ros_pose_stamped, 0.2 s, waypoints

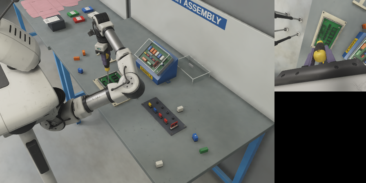R 596 178 221, 1 -1 -100, 83 56 0, 31. Base. Camera 111 -853 1044, 40 62 -68, 83 -55 -1
pose: {position: {x: 0.5959, y: 0.1785, z: 0.2205}, orientation: {x: 0.468, y: 0.884, z: -0.002, w: 0.006}}
gripper: {position: 0.0313}
base: {forward: 0.0000, left: 0.0000, turn_left: 0.000}

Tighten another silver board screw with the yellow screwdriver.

pose: {position: {x: 0.5958, y: 0.2001, z: 0.2245}, orientation: {x: 0.266, y: 0.964, z: -0.001, w: 0.006}}
gripper: {position: 0.0218}
base: {forward: 0.0001, left: 0.0000, turn_left: 0.000}
